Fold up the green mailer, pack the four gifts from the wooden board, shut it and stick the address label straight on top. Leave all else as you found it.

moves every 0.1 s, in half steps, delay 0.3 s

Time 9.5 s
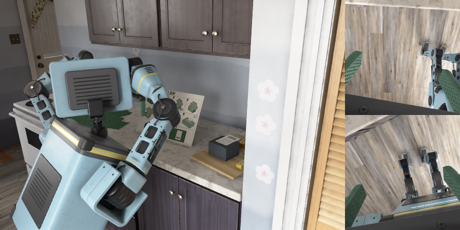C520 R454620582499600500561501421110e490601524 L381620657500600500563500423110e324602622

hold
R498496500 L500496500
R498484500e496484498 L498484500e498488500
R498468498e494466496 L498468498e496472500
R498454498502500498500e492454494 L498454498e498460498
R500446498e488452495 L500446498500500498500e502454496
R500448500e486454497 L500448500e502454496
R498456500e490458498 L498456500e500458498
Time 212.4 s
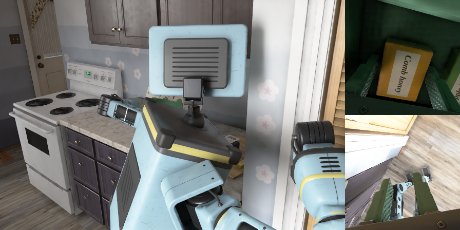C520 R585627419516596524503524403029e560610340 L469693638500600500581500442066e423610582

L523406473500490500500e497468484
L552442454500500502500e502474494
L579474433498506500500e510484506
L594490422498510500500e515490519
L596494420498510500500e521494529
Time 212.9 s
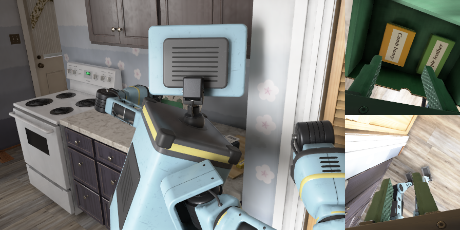C520 R585627419516596524503524403029e560610340 L473669634500600501586500449058e421603577

L596494418498510500500e530496539
L596494418498512500500e540500548
L598496420500512500500e551506560
L600496422500510498500e565510569
L603498433498508498500e582520580
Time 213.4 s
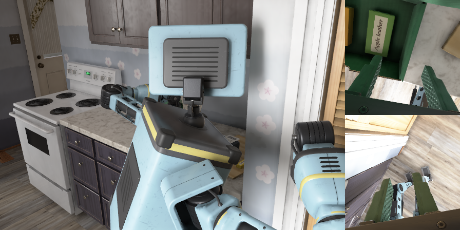C520 R585627419516596524503524403029e560610340 L498666613500600500581500441058e426600583

L607500441498508500500e604536589
L612502447498508500500e624548586
L614502449498506500500e637564576
L614502451498504500500
L614500451500506498500
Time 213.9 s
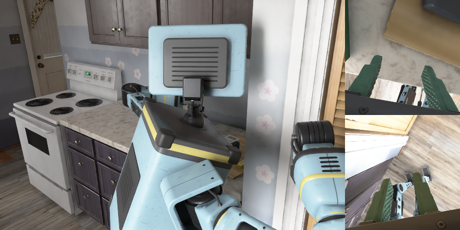C520 R585627419516596524503524403029e560610340 L526665594500600501575501434058e447604603

L614502451500506498500
L616502451500506498500
L616502451500506500500e645558486
L606502453500506500500e627534476
L565500469e575512481
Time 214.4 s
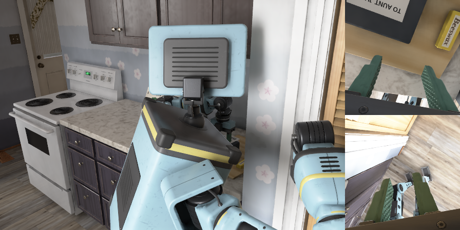C520 R585627419516596524503524403029e560610340 L558666581500600500572500431058e487625617

L521500489500502498500
hold
hold
hold
hold
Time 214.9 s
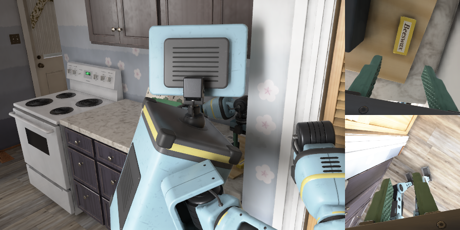C520 R585627419516596524503524403029e560610340 L576666573500600500570500428058e514633613

L512540511
L521578521
L519592521
L513582513500502500500
L506566504
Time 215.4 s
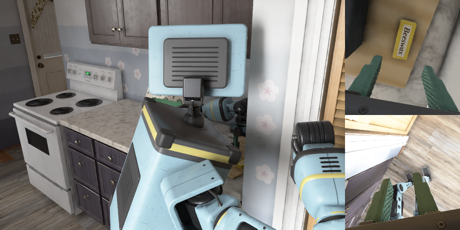C520 R585627419516596524503524403029e559610340 L577672574500600500570500428058e513634613

L502548500
L500526500
hold
hold
L500500500500500500460
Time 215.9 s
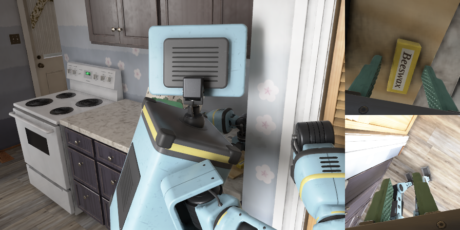C520 R585627419516596524503524403029e559610340 L580690577500600500569500427058e511640612

L500500500500500500460
L500500500500500500460
L500500500500500500465
hold
hold
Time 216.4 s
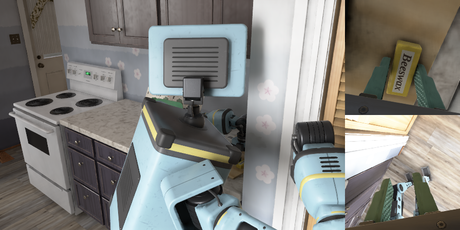C520 R585627419516596524503524403029e559610340 L580691577500600500569500427030e511641612

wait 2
L500448500
L496400500
L488388503
L472406509500498502500
L441440519500496500500
L413474530500496500500
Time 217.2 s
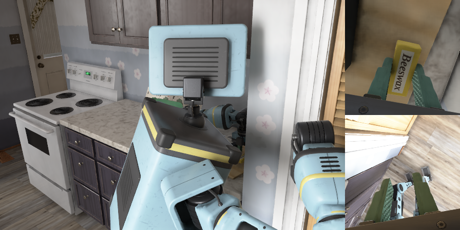C520 R585627419516596524503524403029e559610340 L580680577500600500569500428029e512638613

L394492537500496500500
L386498539498494502500
L384500539498494502500
L386500537500494502500e355424473
L386500537500494500500e358428454
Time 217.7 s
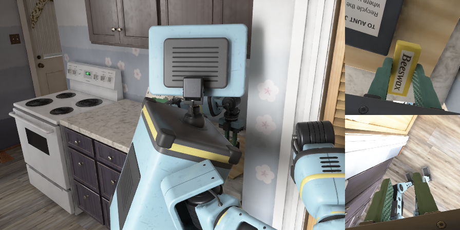C520 R585627419516596524503524403029e559610340 L562666583501600500571500430029e494627617

L388500539500494500500
L388500543500494500500
L390502547500494502500
L397502557502494502500e406472420
L405504570502494500500e425486427
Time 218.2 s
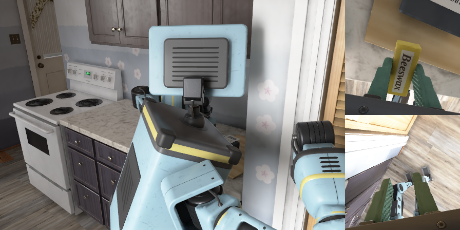C520 R585627419516596525503524403029e560610340 L530666594500600500575499434029e454608608

L408508578500494500500e443492437
L412510582500494500500e458498452
L420516579502494500500e471504467
L429528569502496502500e481506479
L454560544502498502500e494514498
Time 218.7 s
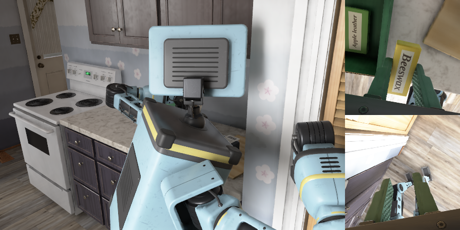C520 R585627419516596524503524403029e560610340 L502667610500600499579499438029e430600587

L479586521e503520512
L496584508502498500500e509520518
L502566502500498500511e507516516
L502536500
hold
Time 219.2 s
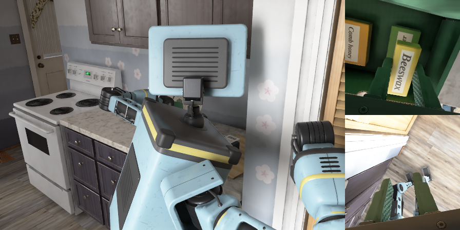C520 R585627419516596524503524403029e560610340 L487680625500600500581500441029e425603583

hold
hold
hold
L498450498500494500500
L500404494500486500538
L513402481500486500500e491476480
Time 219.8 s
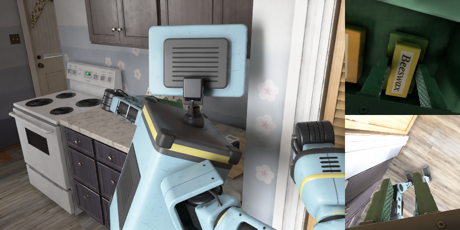C520 R585627419516596524503524403029e560610340 L487689625500600500581500441040e427605586

L532424465500490500500e498486492
L556454446e512490511
L575480431498502500500e527494529
L586490422498504500500e538498544
L588492424e550504554
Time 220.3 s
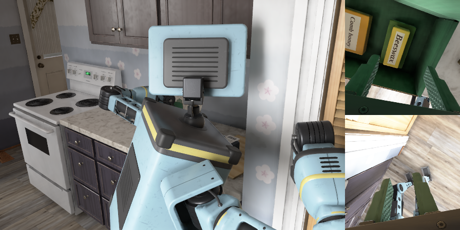C520 R585627419516596524503524403029e560610340 L490670621500600500586500449071e425600582

L593494440498502500500e565512569
L598496462e583522578
L607498491e598534581
L614500513500498500500e609546577
L615502521500496500500e613556567
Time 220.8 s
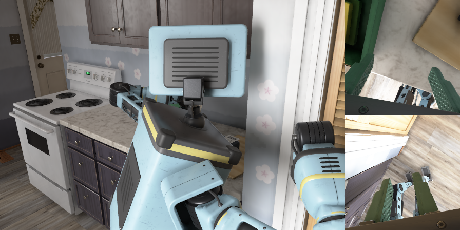C520 R585627419516596524503524403029e560610340 L513666603500600500585500448078e437600594

L615502523500496498500
L615500523500496498500
L615500523500496500500
L615500523500496500500
L615502525500496498500
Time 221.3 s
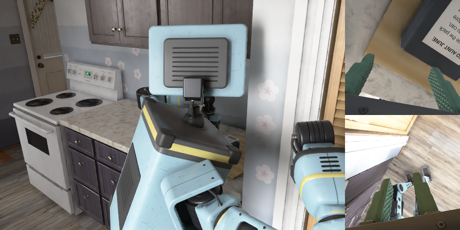C520 R585627419516596524503524403029e559610340 L543666605500600500586500449078e467613614

L615502525
L613500525502498498500e617528483
L615500525502496498500
L615500525502496498500
L611500523502496500500
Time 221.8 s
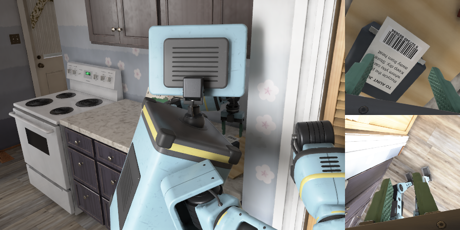C520 R585627419516596524503524403029e560610340 L575666611500600499588500453078e500630616

L605500523
L569500517
hold
hold
hold
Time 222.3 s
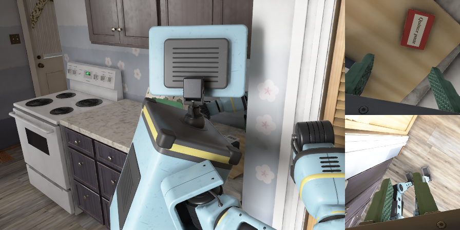C520 R585627419516596524503524403029e560610340 L605667616499600499590500456078e532631605

hold
hold
L502500502
L502500502
hold
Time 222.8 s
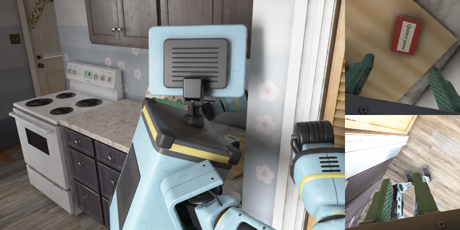C520 R585627419516596524503524403029e560611340 L608667617500600500590500456078e535630604

hold
L509538514
L517578527
L513592523
L509582514
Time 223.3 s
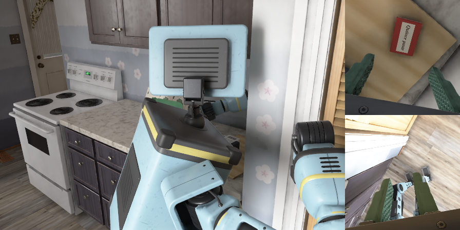C520 R585627419516596524503524403029e560611340 L609667618500600500590500456078e535630604

L504568506
L502548502
L500524502
L500508500
hold
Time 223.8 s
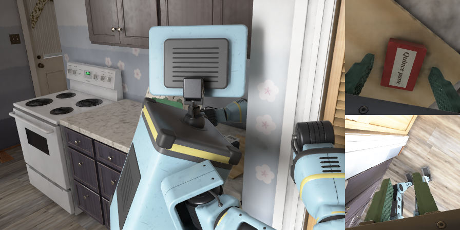C520 R585627419516596524503524403029e560611340 L611689622499600500589500455078e538637601

L500500500500500498460
L500500500500500500460
L500500500500500500460
L500500500500500500460
L500500500500500500490
